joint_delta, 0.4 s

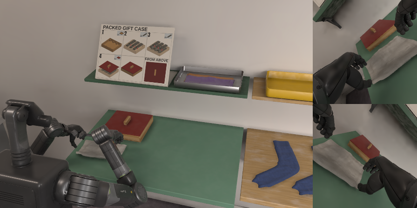R joints 52 17 -30 124 16 -107 32, 524 -109 843, 17 1 -99, 98 12 17, 49, tips 15 15 124, 21 79 125, 4 79 125, -13 79 122, -28 81 109. L joints 54 14 -35 123 12 -109 36, 521 83 844, 16 0 -99, -98 9 -16, 49, tips 15 -15 124, 21 -79 126, 4 -79 125, -13 -79 121, -28 -81 109. Torso joints 155. Base. Camera -558 -719 1788, 82 27 -50, 29 -96 -5

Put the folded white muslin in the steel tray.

R469501497476511502500499t500500500i500500500m500500499r500500500l500500500 L468498503474519500500501t500501501i500500500m500500500r500500500l500500500 B500500500
